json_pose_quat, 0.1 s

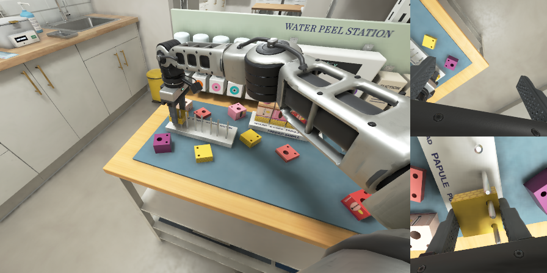R 604 -106 69, 0 0 -100, -76 65 0, 51. L 335 68 440, 0 0 -100, 0 100 0, 110. Base. Head -20 45. Camera 117 -28 443, 67 -24 -71, -34 -94 0
{"right": {"position": [0.604, -0.106, 0.069], "rotation": [0.000, 0.420, -0.907, -0.001], "gripper": 0.051}, "left": {"position": [0.335, 0.068, 0.440], "rotation": [0.000, 0.001, -1.000, 0.000], "gripper": 0.110}, "base": [0.000, 0.000, 0.000], "head": [-0.349, 0.784]}

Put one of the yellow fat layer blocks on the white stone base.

{"right": {"position": [0.604, -0.106, 0.050], "gripper": 0.045}, "head": [-0.349, 0.782]}
